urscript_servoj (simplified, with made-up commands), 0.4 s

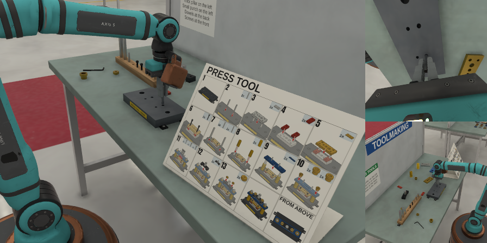R joints 25 -12 113 0 79 88, 486 -199 949, 0 0 -100, 92 -40 0, 9. Base. Camera -380 -830 1418, 74 47 -48, 55 -84 3
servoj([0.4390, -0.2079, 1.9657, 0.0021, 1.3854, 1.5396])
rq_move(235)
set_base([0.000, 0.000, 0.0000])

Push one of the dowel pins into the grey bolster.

servoj([0.4389, -0.2058, 1.9814, 0.0023, 1.3677, 1.5395])
rq_move(255)
